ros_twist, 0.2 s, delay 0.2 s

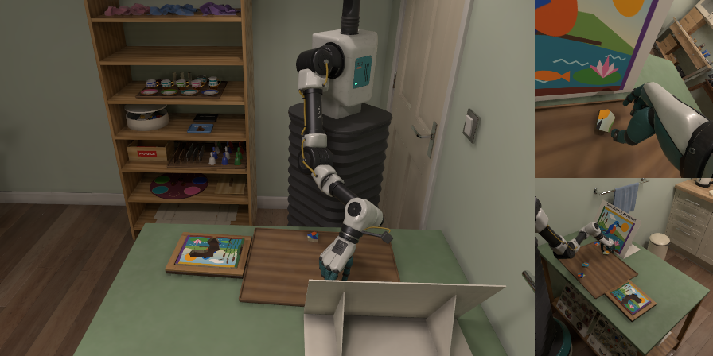R 462 -473 50, 0 -2 -100, 15 -99 2, 35, tips 15 12 124, 15 82 125, 7 44 74, -10 40 66, -21 39 60. Base. Camera 1072 -1161 898, -71 52 -48, 59 81 -1

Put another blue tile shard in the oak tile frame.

twist: {linear: {x: 0.032, y: 0.032, z: 0.007}, angular: {x: 0.00, y: 0.00, z: -0.07}}
gripper: {position: 0.035}
thumb: {thumb_x: 0.000, thumb_y: 0.000, thumb_z: 0.000}
index: {index_x: 0.000, index_y: 0.000, index_z: 0.000}
middle: {middle_x: 0.000, middle_y: 0.000, middle_z: 0.000}
ring: {ring_x: 0.000, ring_y: 0.000, ring_z: 0.000}
little: {little_x: 0.000, little_y: 0.000, little_z: 0.000}
cmd_vel: {linear: {x: 0.000, y: 0.000}, angular: {z: 0.00}}
